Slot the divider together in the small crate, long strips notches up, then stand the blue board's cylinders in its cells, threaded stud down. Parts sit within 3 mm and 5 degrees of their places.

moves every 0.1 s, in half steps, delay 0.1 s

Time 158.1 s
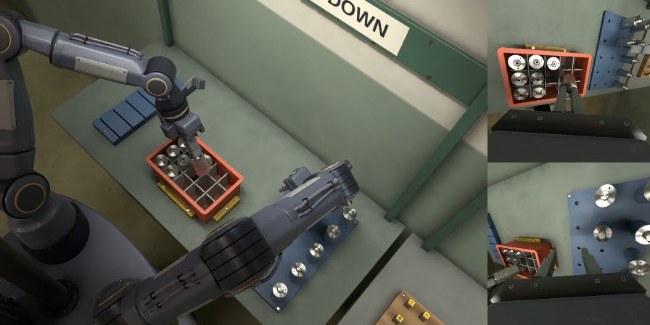C560 R542758367475594524568535435050e505668305 L480744391524594477568467435008e392667412

R547516483472500471500 L489504500526500528500
R546514484474500472500 L490508501526500525500
R537510487478500477500 L493512501522500520500
R527506491485500484500 L494518500514500514500
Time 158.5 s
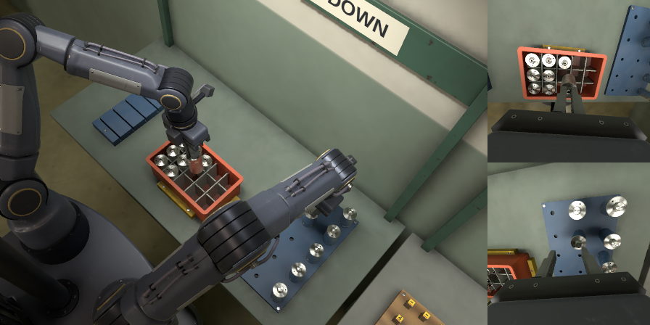C560 R552761364494600506572508431050e503668312 L479746392505600495572493431008e402666408

R514502495492500491500 L494516500507500507500
hold
L497500500
L499498499
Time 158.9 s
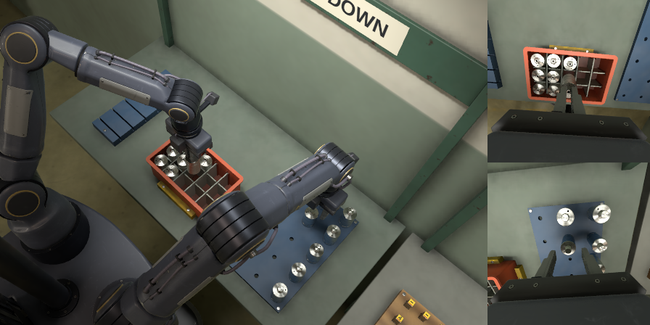C560 R555762363500600500572500431050e503669314 L478749392500600500572500431008e404667407

hold
R497506500 L499504499
R497518500 L499514499
R497534500 L497526500
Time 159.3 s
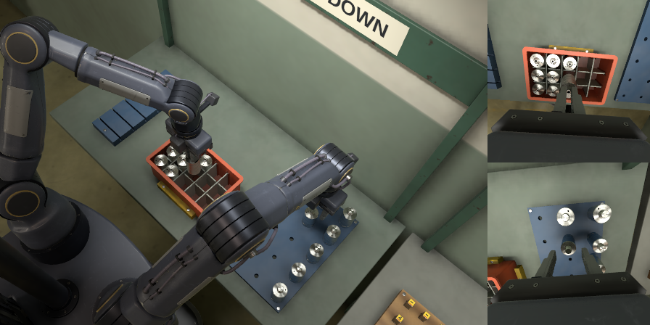C560 R555763363500600500572500431050e504669315 L478750392500600500572500431008e405667408

R497550500 L497534500
R497554500 L496540498
R497544500 L497546500e518520516
R499524499501502499500 L497546500
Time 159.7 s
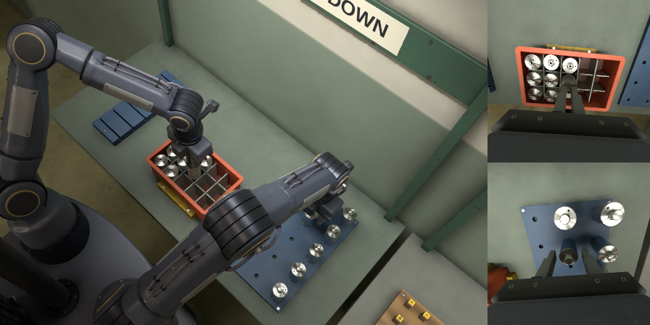C560 R555774363500600500572500431050e506673317 L478759392500600500572500431008e408670409

R499510499 L499544499
L497534497
L497524497
L499510499
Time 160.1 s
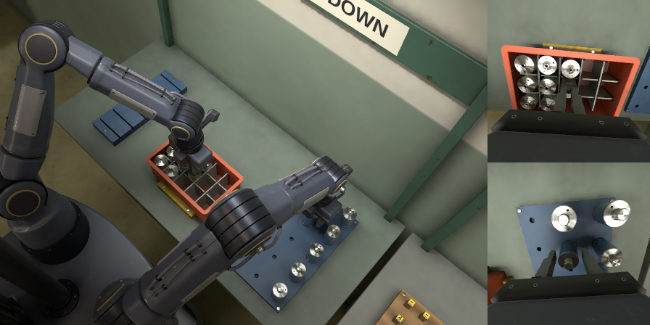C560 R555775363500600501572500430050e507673317 L478766392500600500572500431008e411672411

hold
R497498500
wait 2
R499498499500500500460 L497502500500500500510
R499498499500500500460 L497502500500500500505
R499498499500500500460
hold
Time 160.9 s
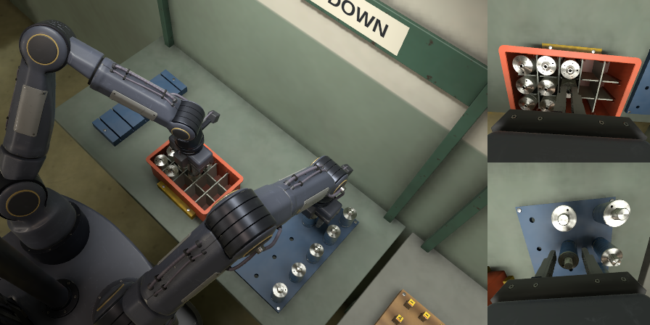C560 R555775363500600501572500430050e507673317 L478767392500600500572500431008e411672411

hold
R497498500499500499463
hold
hold
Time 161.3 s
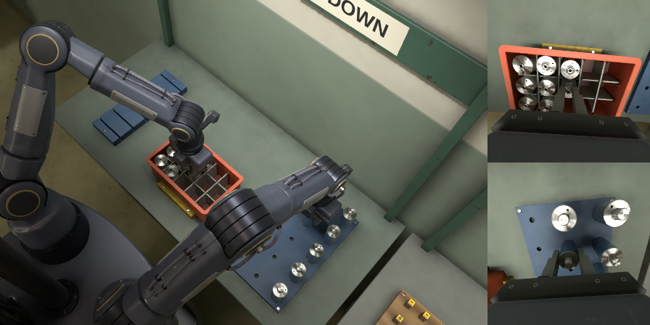C560 R555775363501600500572500430035e506673318 L478767392500600500572500431013e411672411

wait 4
R497486500501500501500 L497488500
R497470500504500504500 L499474499499500499500
R496444501511500512500 L500458497490500490500
R493424504519500520500 L503450497481500480508
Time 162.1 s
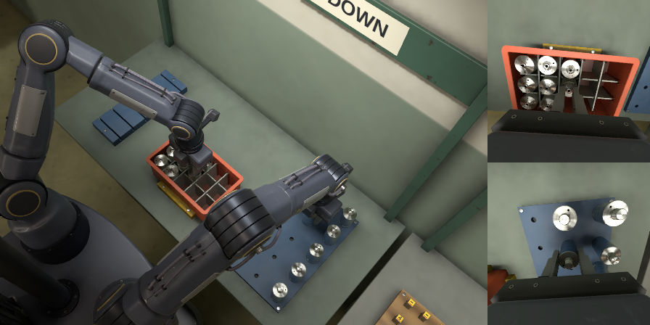C560 R554771363498600502572503430035e506671315 L478763392501600499572499431013e408671411

R489412505523500525500 L503458497475500474500
R484414507526500528500 L506472497474500472500
R473430512528498529500 L504480499472500471500
R460450516529498528500 L506482500472500471500
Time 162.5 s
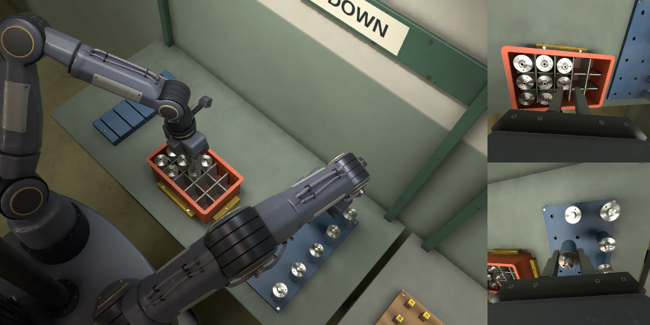C560 R552754364481596519569527433035e507670305 L479756391519597482570474433021e395670415

R444468520528500529500 L503484500472502471500e447526537
R434480521528500529500 L504482499472500471500
R430486522528500529500 L503482500472500471500
R430484522528500529500 L504480502472500471500
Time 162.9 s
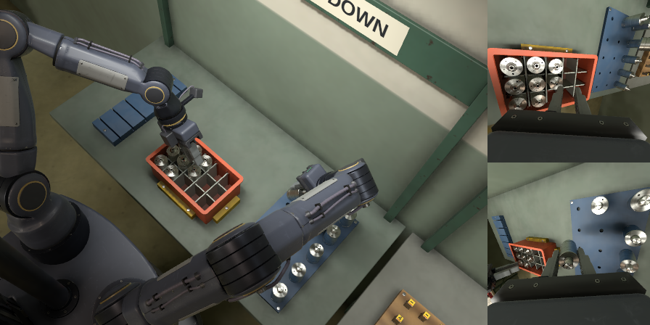C560 R541749369462585537561553441035e508669299 L481752391538585464561448441021e384675422

R429484521528500529500 L503482500471500470500
R432484521528500529500 L503480500472500471500
R433484520528500529500 L503480500472500471500
R433484520528500529500 L503478500471500472500
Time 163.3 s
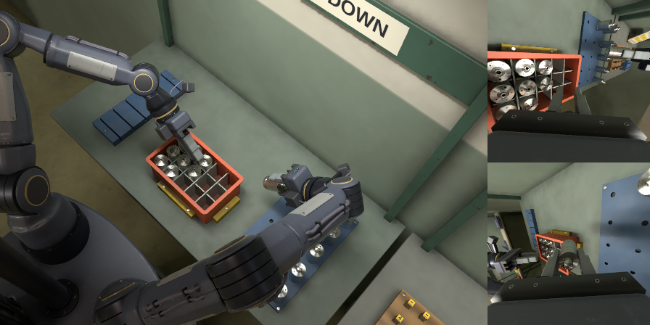C560 R529746373448569550550572452035e508669296 L482749392552570450550428451021e377683428

R433482520528500529500 L501478501471500472500e461594549
R434482518526500528500 L503476503472500471500e462600544
R434482518526500528500e514512500 L501478504474500470500e468602536
R433482520528498529500 L500478503471500470500
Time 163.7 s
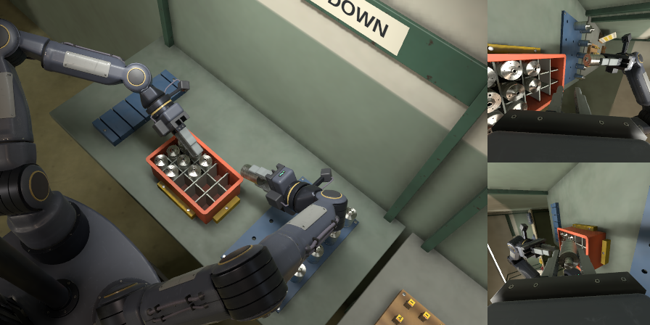C560 R514743378436543563531590470035e511671293 L483744393565543438531410470021e367706439

R434482518528498529500 L500478503472500471500
R436482517528500529500 L500476503472500471500
R442482514526500528500 L500476503474500472500
R446484513523500525500 L500480503477500475500
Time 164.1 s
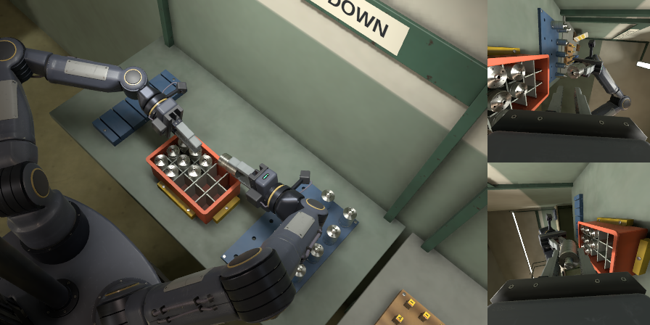C560 R501739382429517569512599489035e515675293 L483740394571517432512401488021e363727443

R459488509518500519500 L500486503482500481500
R474490505511500512500 L499490501489500488500
R489494500506500506500
hold
